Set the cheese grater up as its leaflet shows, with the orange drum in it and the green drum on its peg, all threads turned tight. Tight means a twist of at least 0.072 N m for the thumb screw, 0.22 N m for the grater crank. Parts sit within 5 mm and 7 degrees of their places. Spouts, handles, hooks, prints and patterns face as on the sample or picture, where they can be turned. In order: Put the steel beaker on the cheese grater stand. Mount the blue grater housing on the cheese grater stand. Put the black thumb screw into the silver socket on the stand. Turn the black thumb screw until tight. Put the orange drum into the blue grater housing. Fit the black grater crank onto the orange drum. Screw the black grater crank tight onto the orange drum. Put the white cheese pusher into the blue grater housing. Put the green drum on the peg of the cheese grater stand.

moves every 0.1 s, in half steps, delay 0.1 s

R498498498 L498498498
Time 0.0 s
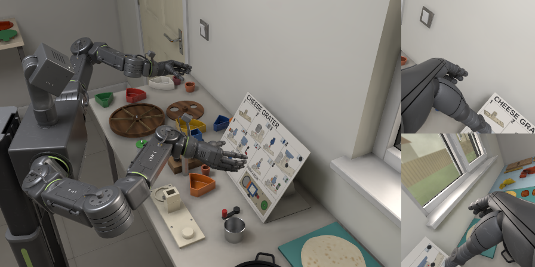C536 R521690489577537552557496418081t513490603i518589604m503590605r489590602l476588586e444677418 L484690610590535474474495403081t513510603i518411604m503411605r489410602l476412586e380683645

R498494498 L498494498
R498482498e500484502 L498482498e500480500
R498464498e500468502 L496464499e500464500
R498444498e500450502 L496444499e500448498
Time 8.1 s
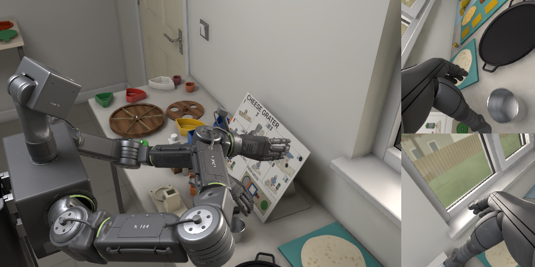C536 R544668475552537577584497445081t513490603i518589604m503590605r489590602l476588586e499655380 L524748490517598510425507566081t513510603i518411604m503410605r489410602l476412586e434726531

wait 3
L496496501
L494496501
hold
hold
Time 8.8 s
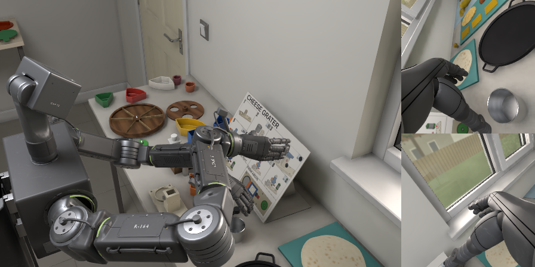C536 R545668475552537577584497445081t513490603i518589604m503590605r489590602l476588586e499655380 L524748490517598510425507566081t513510603i518411604m503410605r489410602l476412586e434725531

hold
L498518500e499498506
L498538500500502500500e496498511
L498564502e491506506
L498580502500504498500e489514496
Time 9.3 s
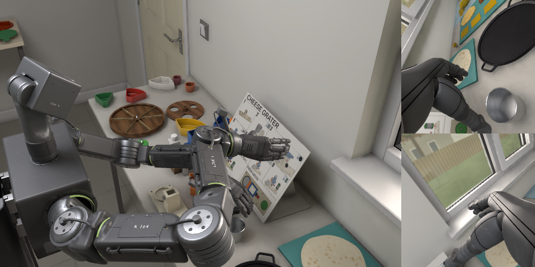C536 R544668475552537577584497445081t513490603i518589604m503590605r489590602l476588586e499655380 L524750490517598510425507566081t513510603i518411604m503410605r489410602l476412586e434725532

L498584502500504498500
L498578502500504498500
L498568502
L498558500
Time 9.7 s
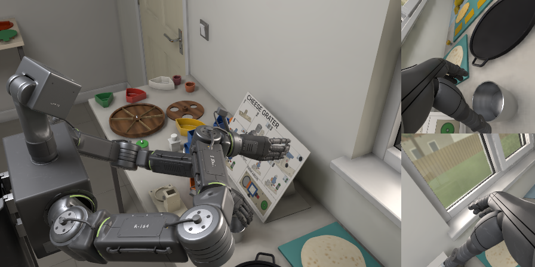C536 R544668475552537577584497445081t513490603i518589604m503590605r489590602l476588586e499655380 L524763491518598509426507567081t513510603i518411604m503410605r489410602l476412586e432728531

L498550500
L498542500t500498501i500502501m500503500r500503500l500502501
L498528500t500496501i500505501m500505500r500505500l500503502
Lt500496501m500505500r500505500
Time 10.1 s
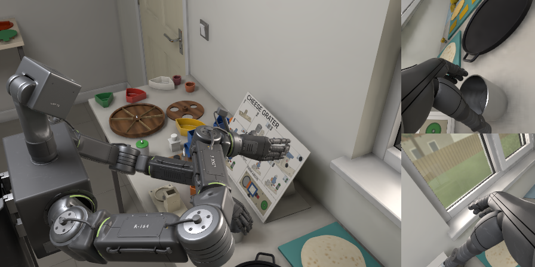C536 R545668475552537577584497445081t513490603i518589604m503590605r489590602l476588586e499655380 L524772491518598509427507568081t513510603i518411604m503411605r489410602l476413586e431730529

Lt500495500i500505500m500505500r500505500
Lt500494500i500505500m500505500r500505500l500503502
Lt500495500i500505500m500505500r500505500l500504502
Lt500494500i500505500m500505500r500505500
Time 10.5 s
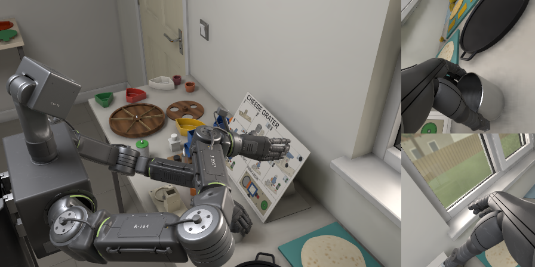C536 R544668475552537577584497445081t513490603i518589604m503590605r489590602l476588586e499655380 L524774491518598509427507568073t513504604i518418605m503417605r490417602l476416588e431731528

Lt500494500i500505500m500505500r500505500l500503501
Lt500499500i500499500m500505500r500505500l501503501
Lt500497500i500501500m500501500r500505500l500504502
Lt500488501i500506501m500502500r500504500l500505502
